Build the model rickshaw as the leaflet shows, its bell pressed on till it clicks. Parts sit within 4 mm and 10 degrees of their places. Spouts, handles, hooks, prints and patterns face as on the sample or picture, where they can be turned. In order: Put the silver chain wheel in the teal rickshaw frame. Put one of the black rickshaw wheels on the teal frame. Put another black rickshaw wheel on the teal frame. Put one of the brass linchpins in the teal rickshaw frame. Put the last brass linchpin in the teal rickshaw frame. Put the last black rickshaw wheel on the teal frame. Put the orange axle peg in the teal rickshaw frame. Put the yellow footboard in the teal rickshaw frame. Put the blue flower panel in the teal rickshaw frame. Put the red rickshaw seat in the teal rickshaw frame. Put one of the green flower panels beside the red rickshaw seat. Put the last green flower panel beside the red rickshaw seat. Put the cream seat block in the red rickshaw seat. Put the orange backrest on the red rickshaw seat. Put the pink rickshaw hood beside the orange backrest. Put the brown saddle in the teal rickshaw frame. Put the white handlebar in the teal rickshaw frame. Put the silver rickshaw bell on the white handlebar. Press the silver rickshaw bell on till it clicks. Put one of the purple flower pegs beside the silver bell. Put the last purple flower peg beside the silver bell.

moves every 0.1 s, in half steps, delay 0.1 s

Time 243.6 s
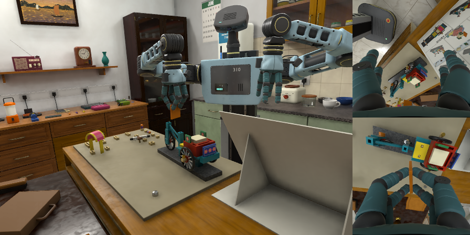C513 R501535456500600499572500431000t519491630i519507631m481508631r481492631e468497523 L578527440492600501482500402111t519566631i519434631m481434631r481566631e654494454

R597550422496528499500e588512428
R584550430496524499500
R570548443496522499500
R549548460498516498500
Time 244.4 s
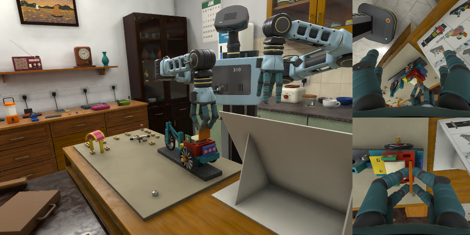C513 R523550437500600499554499416000t519491630i519507631m481508631r481492631e489503506 L578527440491600501482500402111t519566631i519434631m481434631r481566631e654494454

hold
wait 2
R498500502
R496500503
R495502505
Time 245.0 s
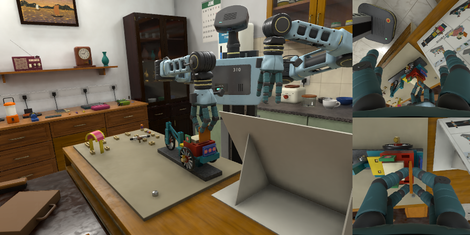C513 R523551437500600498554498416000t519491630i519507631m481508631r481492631e489503506 L578527440491600501482500402111t519566631i519434631m481434631r481566631e654494454

hold
hold
hold
hold
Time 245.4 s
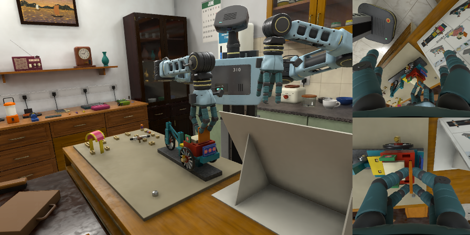C513 R523552437501600498554498416000t519491630i519507631m481508631r481492631e488503506 L578527440491600501482500402111t519566631i519434631m481434631r481566631e654494454

hold
R498502502500502500500
R498506502500502498500
R498508502
R498510502
R498510502
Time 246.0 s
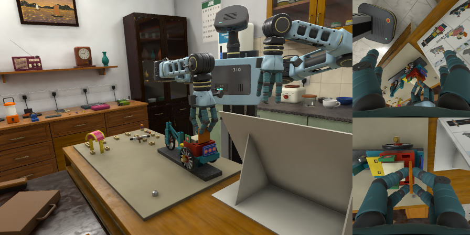C513 R523553437501600498553498416000t519491630i519507631m481508631r481492631e488504506 L578527440491600501482500402111t519566631i519434631m481434631r481566631e654494454

R498512502
R499512504
R499512504
R499512504
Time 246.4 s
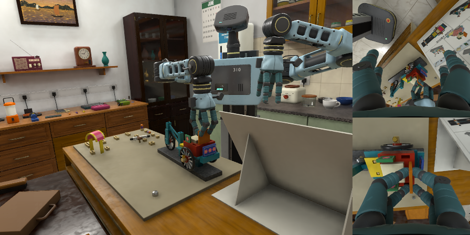C513 R523555437501600498553498415000t519491630i519507631m481508631r481492631e488505506 L578527440491600501482500402111t519566631i519434631m481434631r481566631e654494454

R498510502
hold
hold
R501500504
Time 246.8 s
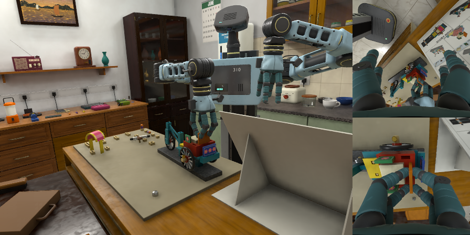C513 R522557436501600498553498415000t519491630i519507631m481508631r481492631e488506506 L578527440491600501482500402111t519566631i519434631m481434631r481566631e654494454

hold
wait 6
Rt500508496i500485492m500485492r500515492
Rt500501499i500497499m500497499r500503499
Rt500498500i500502500m500502500r500498500
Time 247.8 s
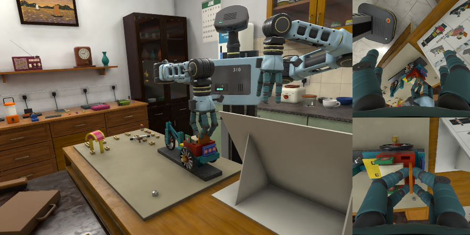C513 R523557437501600498553498416000t519491630i519507631m481508631r481492631e488506506 L578527440491600501482500402111t519566631i519434631m481434631r481566631e654494454

Rt500497500i500504500m500504500r500496500
Rt500495500i500508500m500507500r500494500
R499498504t500494501i500508500m500507500r500494500
Rt500497501i500505500m500504500r500496500
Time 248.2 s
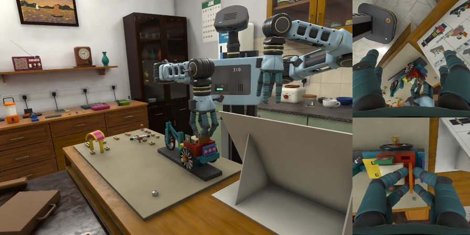C513 R523557437501600498553498416008t519487630i519511631m481512631r481488631e488506506 L578527440491600501482500402111t519566631i519434631m481434631r481566631e654494454

hold
hold
hold
hold
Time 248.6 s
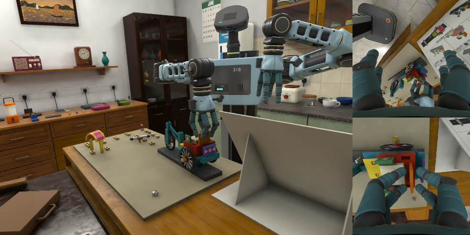C513 R523556437501600498553498416016t519484631i519516631m481516631r481484631e488506507 L578527440491600501482500402111t519566631i519434631m481434631r481566631e654494454

hold
R499478504
R493458507t500494500i500505500m500506500r500495500
R471448518500496500500t500482500i500517500m500518500r500483500
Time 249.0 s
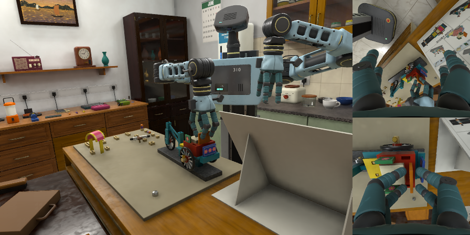C513 R523556437501600498553498416016t519484631i519516631m481516631r481484631e488506507 L578527440491600501482500402111t519566631i519434631m481434631r481566631e654494454

R443454534500494502500t500472500i500528500m500529500r500472500e455474531
R412468550500490500500t500470500i500531500m500530500r500469500
R392482562500488500500t500480499m500522499
R381490568502486500500
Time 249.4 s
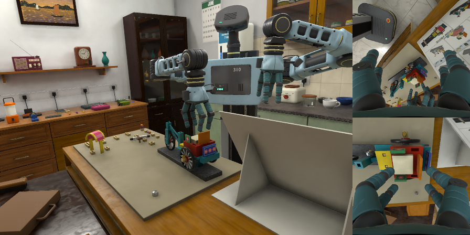C513 R516549440501600498556498417065t519458632i519539632m481540632r481461632e482502511 L578527440491600501482500402111t519566631i519434631m481434631r481566631e654494454

R375496571502486502500
R375498571502486502500
R374500572502486502500e431504585
R374500574502486502500
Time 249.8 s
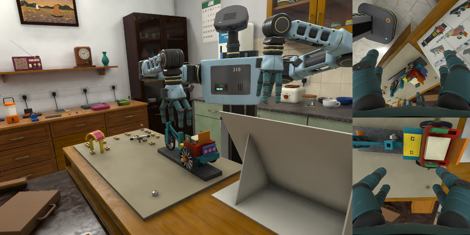C513 R496547451501600498562498422087t519448631i519551631m481551631r481449631e467503523 L578527440491600501482500402111t519566631i519434631m481434631r481566631e654494454

R374500574502486502500
R376498573502486502500
R375498571502486502500
R375500571502486502500
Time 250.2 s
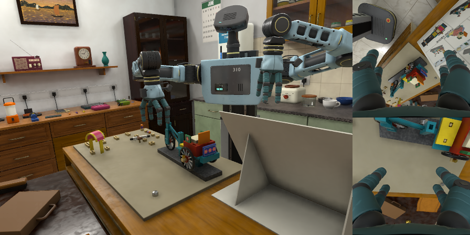C513 R476547462501600498568498427087t519448631i519552631m481552631r481448631e458504537 L577527440491600501482500402111t519566631i519434631m481434631r481566631e654494454

R375500571502486502500e474504574
R375500571502486502500e479500571
R375500571500486502500
R377500571500486502500
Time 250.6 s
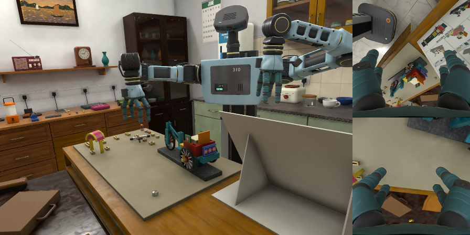C513 R456548473501600499574499432087t519448631i519552631m481552631r481448631e453505550 L577527440491600501482500402111t519566631i519434631m481434631r481566631e654494454

R377504571500486502500
R377510569502486502500
R379516569502486502500
R379524569500486502500
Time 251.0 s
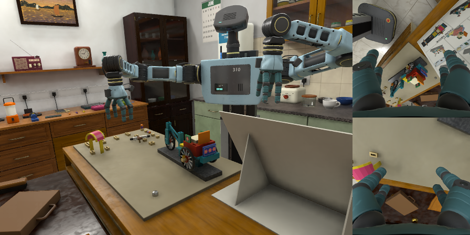C513 R436548485501600499579499439087t519448631i519552631m481552631r481448631e451506559 L577527440491600501482500402111t519566631i519434631m481434631r481566631e654494454

R381530568500486502500
R386534565500488502500
R392536562500488502500
R407538555500490502500e498504492
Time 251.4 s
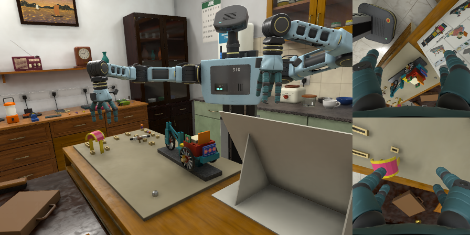C513 R416553495501600499584499445087t519448631i519552631m481552631r481448631e450508563 L577527440492600501482500402111t519566631i519434631m481434631r481566631e654494454

R421538546501490504500
R445542533
R469542518501494504500
R485532509
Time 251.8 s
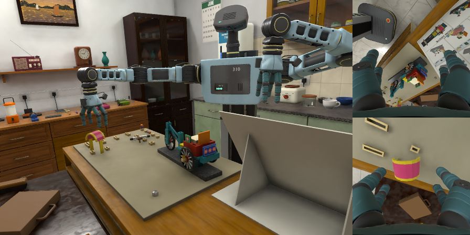C513 R402559503501600500586499450087t519448631i519552631m481552631r481448631e450509563 L577527440492600501482500402111t519566631i519434631m481434631r481566631e654494454

hold
hold
hold
hold
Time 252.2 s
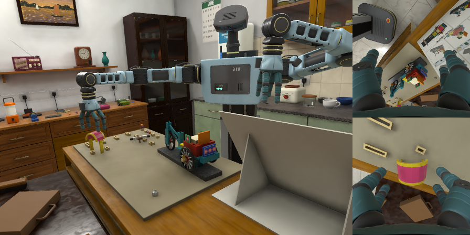C513 R400563504500600500587500451087t519448631i519552631m481552631r481448631e450511563 L577527440492600501482500402111t519566631i519434631m481434631r481566631e654494454

hold
hold
R504498499
R506496499
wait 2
R504498501
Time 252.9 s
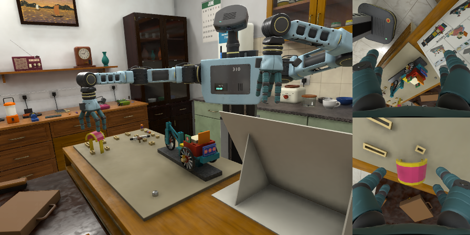C513 R400563504500600500587500451087t519448631i519552631m481552631r481448631e450510563 L577527440492600501482500402111t519566631i519434631m481434631r481566631e654494454

hold
hold
R502520502500502498500
R502542502
R502558502
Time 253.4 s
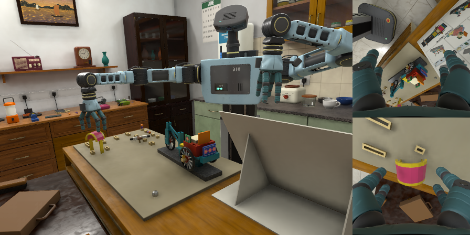C513 R401565504500600500587500451087t519448631i519552631m481552631r481448631e450511563 L577527440492600501482500402111t519566631i519434631m481434631r481566631e654494454

R502560502
R502550502
R504536501
R504522501
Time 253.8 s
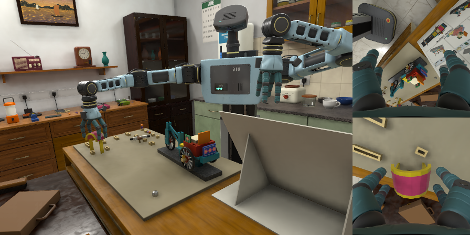C513 R401574504501600500587499450087t519448631i519552631m481552631r481448631e450514562 L577527440492600501482500402111t519566631i519434631m481434631r481566631e654494454

hold
R502502502
Rt500506500i500496500m500494500r500504500
hold
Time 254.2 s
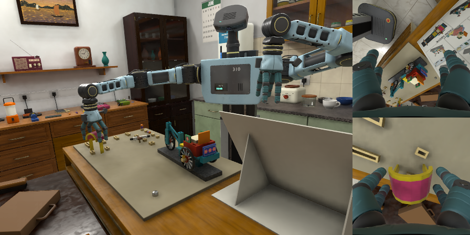C513 R401576504501600500587499450087t519448631i519552631m481552631r481448631e450515562 L577527440492600501482500402111t519566631i519434631m481434631r481566631e654494454

Rt500506500m500494500r500504500
Rt500506500i500496500m500494500r500504500
Rt500506500i500496500m500494500r500504500
Rt500506500i500496500m500494500r500504500
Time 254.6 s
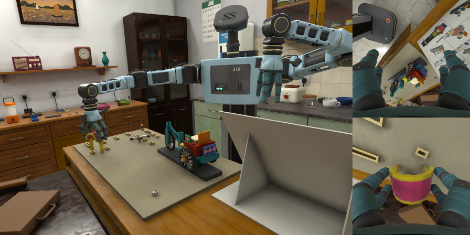C513 R401576504501600500587499450075t519456631i519547631m481545631r481453631e450515562 L577527440492600501482500402111t519566631i519434631m481434631r481566631e654494454

Rt500500501i500496500m500499500r500504500
Rt500499500i500501500r500504500
Rt500501500i500501500r500500499
Rt500506499i500494500m500492500r500506500
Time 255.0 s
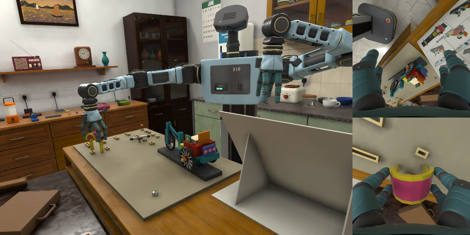C513 R401576504501600500587500450074t519456631i519546631m481545631r481456631e450515562 L577527440492600501482500402111t519566631i519434631m481434631r481566631e654494454

Rt500510500i500486500m500484500r500514500
Rt500513499i500481499m500479499r500519499
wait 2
R506476501
R513454502500498500500
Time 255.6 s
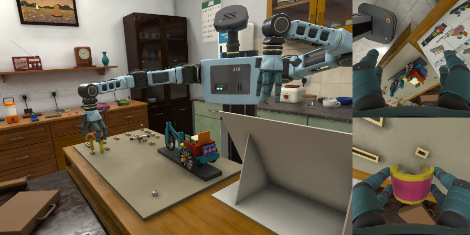C513 R401576504501600500587499450069t519459631i519544631m481543631r481457631e450515562 L577527440492600501482500402111t519566631i519434631m481434631r481566631e654494454

R529426500500492500500
R547408499500484500500
R565394499500478500500
R579386499500476500500e503466534
